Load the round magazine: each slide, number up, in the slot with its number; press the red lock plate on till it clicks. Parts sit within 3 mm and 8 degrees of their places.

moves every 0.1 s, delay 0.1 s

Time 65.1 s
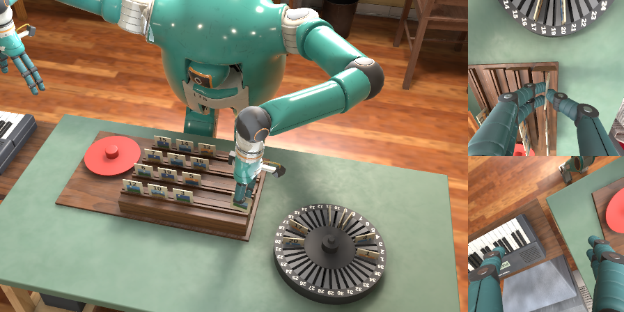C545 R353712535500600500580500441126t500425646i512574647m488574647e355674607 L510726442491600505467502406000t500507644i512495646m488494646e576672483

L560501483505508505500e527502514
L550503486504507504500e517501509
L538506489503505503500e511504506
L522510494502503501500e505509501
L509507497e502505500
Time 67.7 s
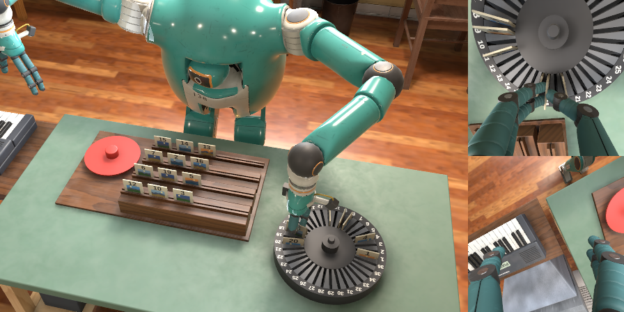C545 R353712536500600500580500441126t500425646i512574647m488574647e355674607 L540742435503600506459506409000t500508644i512495646m488494646e587678487

Lt500492496i500507497m500506497
Lt500501500i500499500m500499500
Lt500502500i500498500m500498500
Lt500503500i500497500m500497500
Lt500503500i500496500m500496500
Lt500509500i500490500m500492500
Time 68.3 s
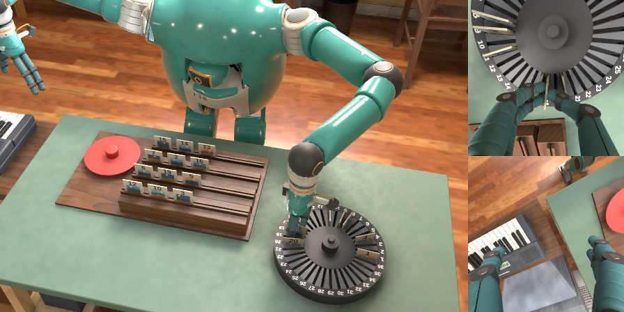C545 R353712536500600500580500441126t500425646i512574647m488574647e355674607 L540742435502600506459506409002t500511645i512492647m488491646e587678487

Lt500507501
Li500492500
Li500494500
L500499500i500498500
L500494500m500499500
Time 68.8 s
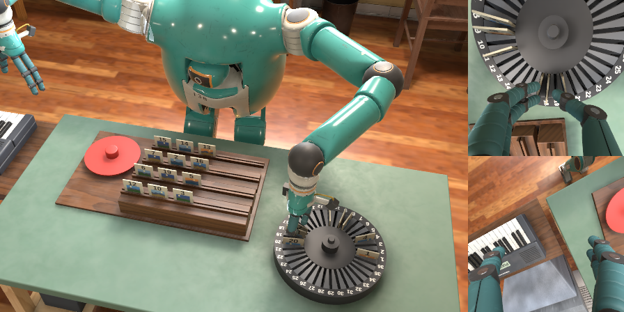C545 R353712536500600500580500441126t500425646i512574647m488574647e355674607 L540742435502600506459506409019t500518645i512482646m488484646e587678487

L498488502500499499500i500501500
L490488512
L481492524500498500500
L472496535499497501500
L464498544499496501500
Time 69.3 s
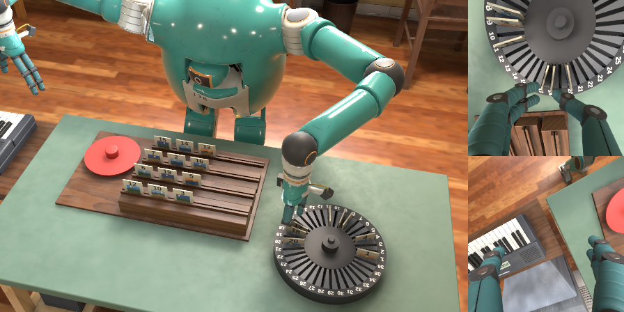C545 R353712535500600500580500441126t500425646i512574647m488574647e355674607 L536737440503600505460506408019t500518645i512482646m488483646e588675488

L461499548499496501500
L460499549500496501500e491493496
L460499549500496501500
L461500550500496501500
L461500550499496501500
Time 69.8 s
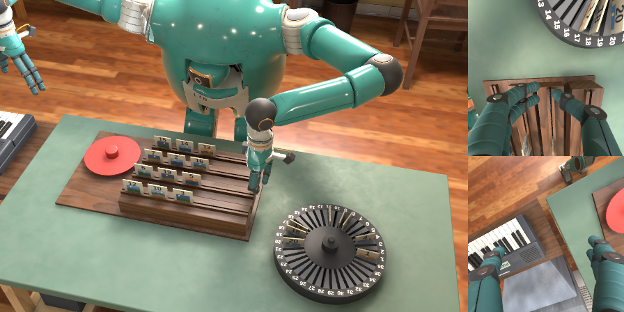C545 R353712536500600501580500441126t500425646i512574647m488574647e355674607 L515737465502600503467503406019t500518645i512482646m488483646e585672487

L460500550499496500500
L460499549499496501500
L461499549500496501500
L463500546500496501500e457495490
L467501541500497500500e455494493
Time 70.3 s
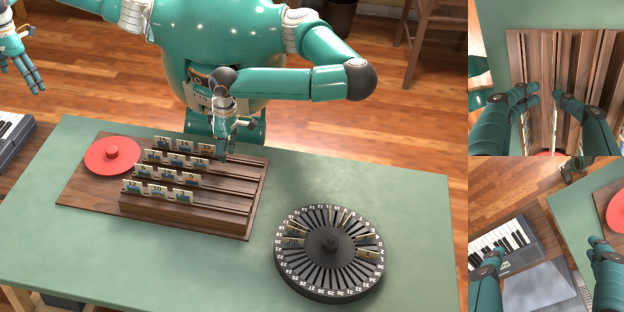C545 R353712536500600500580500440126t500425646i512574647m488574647e355674607 L492737494501600500475500403019t500518645i512482646m488483646e562670479

L476502530500498500500e466496496
L486503518500498501500
L494502508
hold
hold
